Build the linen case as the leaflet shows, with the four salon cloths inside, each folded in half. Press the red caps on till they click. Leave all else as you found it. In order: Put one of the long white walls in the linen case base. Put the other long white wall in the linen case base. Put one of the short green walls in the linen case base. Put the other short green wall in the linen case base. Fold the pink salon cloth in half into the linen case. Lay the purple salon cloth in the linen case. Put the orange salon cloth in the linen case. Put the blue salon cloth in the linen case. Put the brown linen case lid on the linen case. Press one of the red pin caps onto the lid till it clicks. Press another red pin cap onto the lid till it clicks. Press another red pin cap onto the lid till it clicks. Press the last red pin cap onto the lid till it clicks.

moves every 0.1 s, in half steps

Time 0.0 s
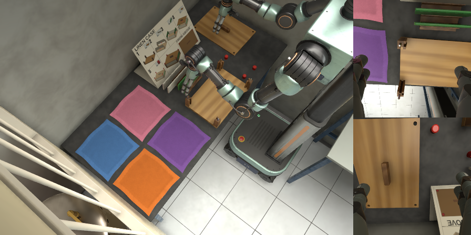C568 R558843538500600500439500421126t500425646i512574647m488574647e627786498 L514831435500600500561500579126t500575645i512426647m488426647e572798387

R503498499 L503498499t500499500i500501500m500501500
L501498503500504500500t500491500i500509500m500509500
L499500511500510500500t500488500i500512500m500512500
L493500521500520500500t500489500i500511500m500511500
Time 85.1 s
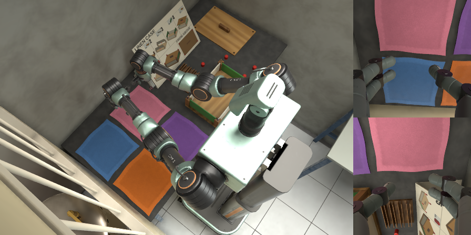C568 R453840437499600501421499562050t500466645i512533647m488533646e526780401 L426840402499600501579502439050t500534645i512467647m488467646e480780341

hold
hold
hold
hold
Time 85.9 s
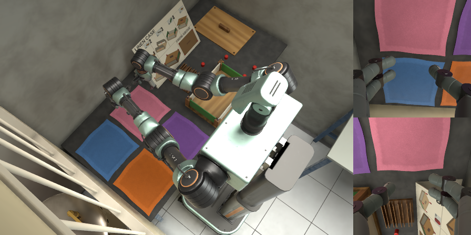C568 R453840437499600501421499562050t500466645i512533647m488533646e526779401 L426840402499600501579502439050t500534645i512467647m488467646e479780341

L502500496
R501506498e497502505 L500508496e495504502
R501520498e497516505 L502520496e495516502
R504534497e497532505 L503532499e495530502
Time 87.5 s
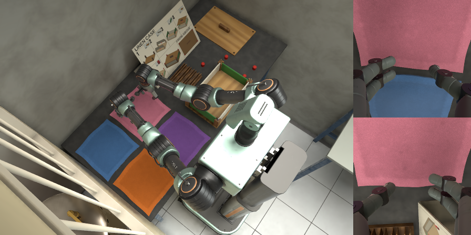C568 R453872437499600501421499562050t500466645i512533647m488533646e526808401 L426871402499600501579502439050t500534645i512467647m488467646e479809341

R503540499e498540504 L504542497e495540502
R504542497e498540504 L504542497e495540502
R504538497e498540504 L503538499e496540503
R501526498e496536503 L501526498e496536503
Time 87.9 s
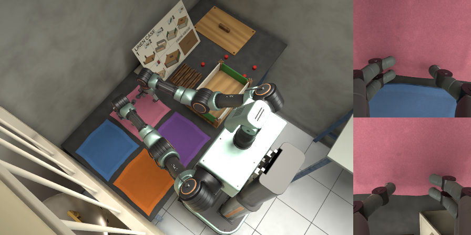C568 R453880437499600501421499562050t500466645i512533647m488533646e526817401 L426880402499600501579502439050t500534645i512467647m488467646e479818341

R503514499e496522503 L501512498e496522503
hold
hold
hold
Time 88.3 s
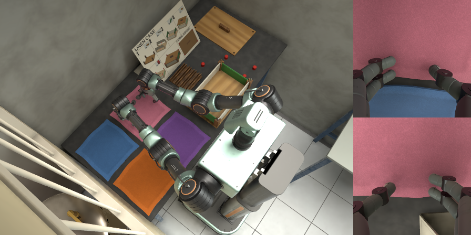C568 R453881437499600501421498562050t500466645i512533647m488533646e526821401 L426881402499600501579502439050t500534645i512467647m488467646e479821341

L504500497
hold
L501500498
R504500497 L501502498
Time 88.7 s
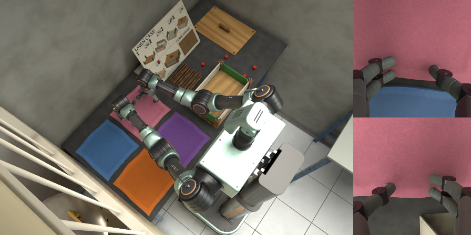C568 R453881437499600501421499562050t500466645i512533647m488533646e526820401 L426881402499600501579502439050t500534645i512467647m488467646e479821341

R505504496 L501506498
R505508496 L502510496
R505510496 L499510497
R505510496 L499512497500498500500
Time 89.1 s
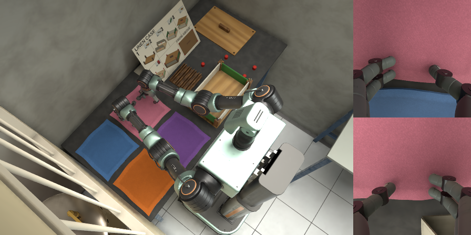C568 R454883437499600501421499562050t500466645i512533647m488533646e526821401 L425883401499600501579502439050t500534645i512467647m488467646e479821341

R505510496500498500500 L499510497
R504508497 L501506498
R504506497 L503504499
R503504499 L503504499
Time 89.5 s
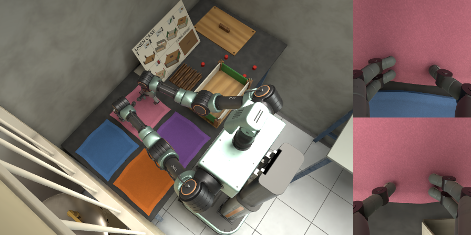C568 R454885436499600501421499561050t500466645i512533647m488533646e526821401 L425885401499600501579502439050t500534645i512467647m488467646e478821341

R503504499 L503504499
R503502499
L504502497
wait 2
Rt500500501 Lt500500501
R503502499 Lm500500501
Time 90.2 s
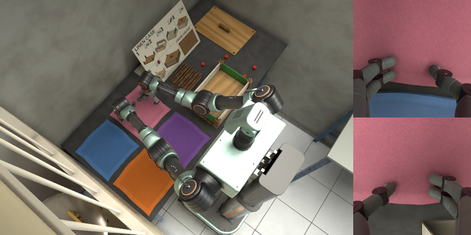C568 R454886436499600501421499561049t500466645i512533646m488533646e526821401 L425886401499600501579502439050t500534645i512467646m488467646e478820341

L503502499
R503504499 L503504499
Rt500499500 Lm500501500
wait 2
Rt500509500i500492500m500492500 L504506497t500491500i500508500m500509500
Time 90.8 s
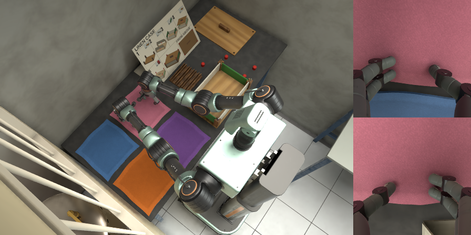C568 R454886436499600501421499561049t500466646i512533646m488533646e526821401 L425886402499600501579502439050t500534646i512467646m488467647e478820341

Rt500505499i500497500m500497500 Lt500494499i500504500m500504499
Rt500516496i500489498m500489498 Lt500483496i500511498m500512497
Rt500526491i500481495m500481495 Lt500474491i500519495m500521494
Rt500527490i500479494m500479494 Lt500473490i500521494m500522494
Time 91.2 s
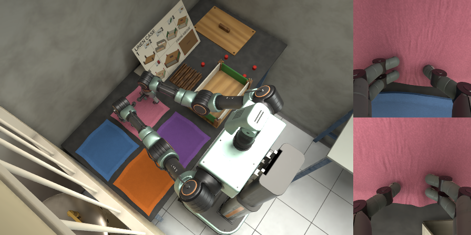C568 R454886436499600501421499561028t500479643i512524645m488524645e526821401 L425886402498600501579502439027t500520643i512476645m488476645e478820341

R504502497t500520493i500481495m500481495 L504502497t500480492i500519494m500519495
Rt500510497i500487497m500488497 Lt500491498i500512498m500511498
Rt500504501i500494500m500494500 Lt500498501i500506500m500505500
Rt500500502i500498501m500497501 Lt500502503i500502501m500502501
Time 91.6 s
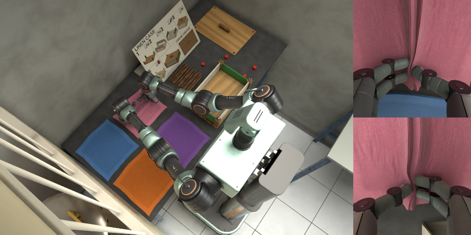C568 R454886436499600501421498561003t500492639i512512643m488513643e526821401 L425886402498600501579502439003t500508640i512487644m488488643e478820341

Rt500498503i500500502m500499501 Lt500503503i500501501m500501501
Rt500496503i500501502m500500501 Lt500504503i500500501m500500501
Rt500496503m500501501 Lt500504502i500499501m500499501
Rt500496502i500501501 L502502496t500503502i500499501m500499501
Rt500497502i500501501 Lt500503502i500498501
Rt500499501i500500501m500500501 Lt500501501i500500501m500500501
Rt500508497i500494498m500494498 Lt500493498i500506499m500506499
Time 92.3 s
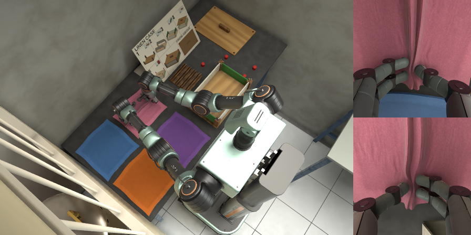C568 R454886436499600501421498561009t500487644i512513645m488513645e526821401 L425886402498600501579502439008t500512643i512487645m488487645e478820341

Rt500517492i500487495m500487495 Lt500485492i500513495m500513495
Rt500521489i500483493m500483493 Lt500480489i500517493m500517493
Lt500481490i500517493m500517493
Rt500520489i500485494
hold
Rm500484493 Lt500481490
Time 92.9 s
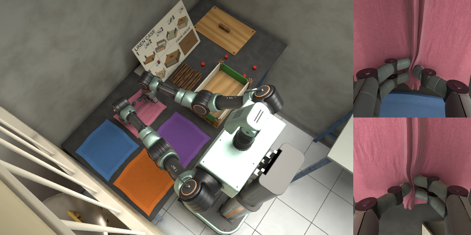C568 R454886436499600501421498561003t500490643i512510644m488511645e526821401 L425886402498600501579502439002t500509643i512490645m488490645e478820341

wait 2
R504498497 L505500496
R503492499e498486504 L505492496e497486501
R503480499e498474504 L503480495e496474500
R503466499e498460504 L502466496e495460502
R504454497e498456504 L502456496i500516493e495454502
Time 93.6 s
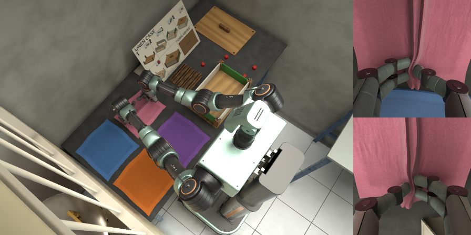C568 R454883436499600501421499561003t500490643i512510644m488511644e526818401 L425883401499600501579501439002t500509643i512490645m488490645e478817340

R504446497e496452503 L503446499e496452503
R503446499e498452504 L501446498e496452503
R501448498e498452504 L501448498m500517493e496452503
R501458498e497452505 L502456496e495454502
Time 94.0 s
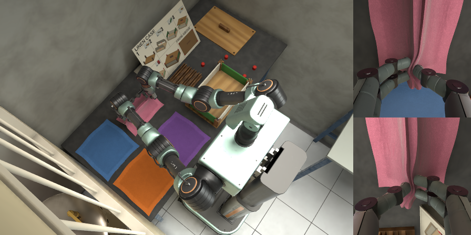C568 R454872436499600501421499561003t500490643i512510644m488511644e526809400 L425873402499600501579502439001t500509643i512490645m488490645e478808341

R503456499e498452504 L502456496t500480489e495452502
R503454499e498452504 L504456497e495452502
R503454499e498454504 L503456499i500516492e495452502
R504458497e498456504 L504458497e495454502
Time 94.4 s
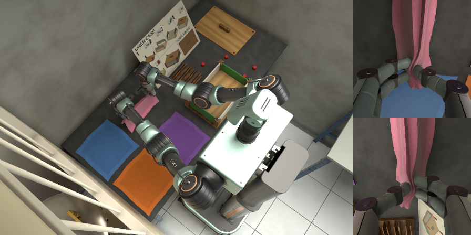C568 R454864436499600501421498561003t500490643i512510644m488511644e526801400 L425864402499600501579502439001t500509643i512490645m488491645e478800341

R504460497e498454504 L502458496e495454502
R503460499e497452505 L502460496e495452502
R503458499e497452505 L501458498e495452502
R503456499e498454504 L503456499e495452502
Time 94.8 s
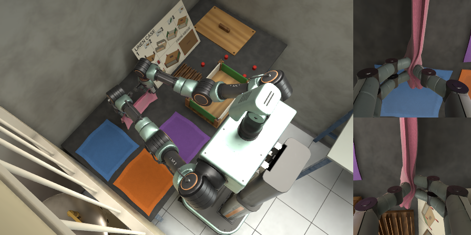C568 R454856436499600501421499561003t500490643i512510644m488511644e526792401 L425856402499600501579502439001t500509643i512490645m488491645e478791340

R504458497e498454504 L503456499e495454502
R504460497e498456504 L504458497e495454502
R503458499e497454505 L502458496e495454502
R503458499e497454505 L502458496e495454502
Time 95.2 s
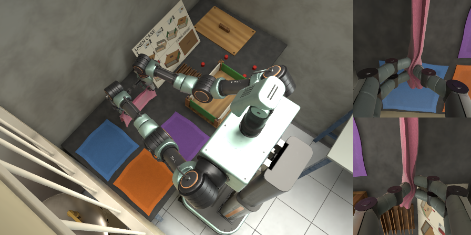C568 R454848436499600501421499561003t500490643i512510644m488511644e526784400 L425848402499600501579502439001t500509643i512490645m488491645e478783341

R503458499e497454505 L502458496e495454502
R504458497e498454504 L504460497e495454502
R504458497e498454504 L504458497e495452502
R504460497e497452505 L504460497e495452502
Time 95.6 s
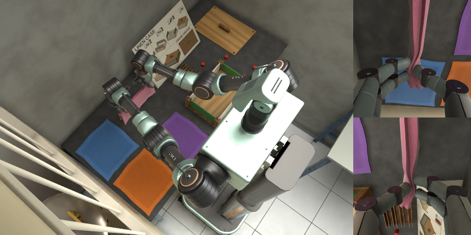C568 R454840436499600501421499561003t500490643i512510644m488511644e526776400 L425840402499600501579502439001t500509643i512490645m488491645e478775340

R503466499e496452507 L502464496e493450501
R503474499e496458507 L502474496e492456503
R503486499e497474505 L501486498e493474501
Re497490505 Le495488502
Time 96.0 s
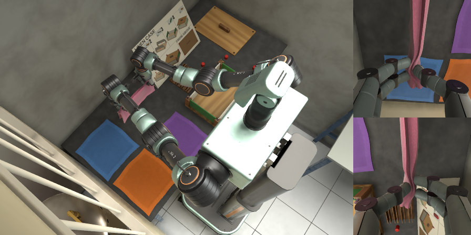C568 R454834436499600501421498561003t500490643i512510644m488511644e526769401 L425834402499600501579502439001t500509643i512490645m488491645e478768340

hold
hold
hold
hold
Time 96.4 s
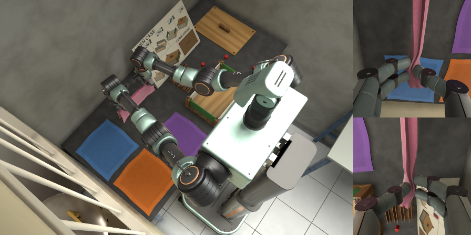C568 R453834436499600501421499561003t500490643i512510644m488511644e526769401 L425834402499600501579502439001t500509643i512490645m488491645e478768340

hold
R504496497
hold
hold
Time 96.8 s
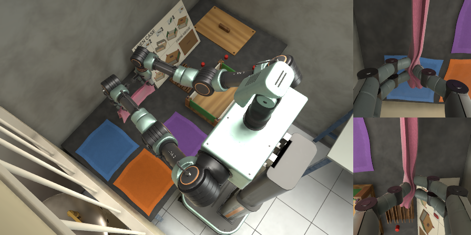C568 R454834436499600501421499561003t500490643i512510644m488511644e526769401 L425834402499600501579502439001t500509643i512490645m488491645e478768341

hold
hold
hold
hold
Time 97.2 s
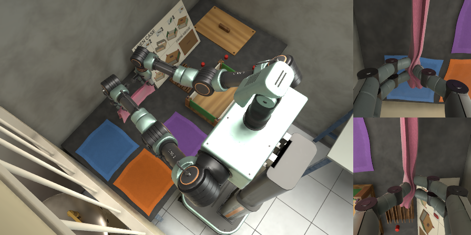C568 R454834436499600501421499561003t500490643i512510644m488511644e526769401 L425834402499600501579502439001t500509643i512490645m488491645e478768340

hold
hold
hold
hold
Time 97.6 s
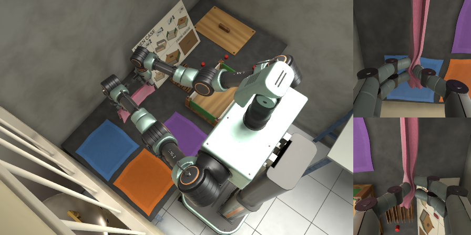C568 R454834436499600501421499561003t500490643i512510644m488511644e526769401 L425834402499600501579502439001t500509643i512490645m488491645e478768340

hold
hold
hold
hold
hold
